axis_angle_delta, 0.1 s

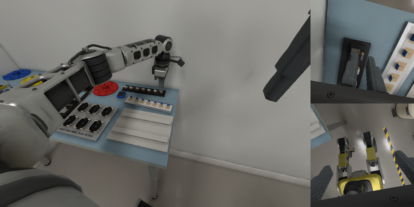R 267 -97 334, 0 0 -100, 0 -100 0, 110. L 600 226 51, 0 0 -100, -98 -20 0, 15. Base. Head 25 42. Camera 116 35 407, 67 31 -67, 42 -91 0

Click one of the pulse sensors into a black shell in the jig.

right position: 0.0 0.0 0.0
left position: 0.0 0.1 -1.6; rotation: 0.04 -0.31 0.95 0.2
base: 0.0 0.0 0.0
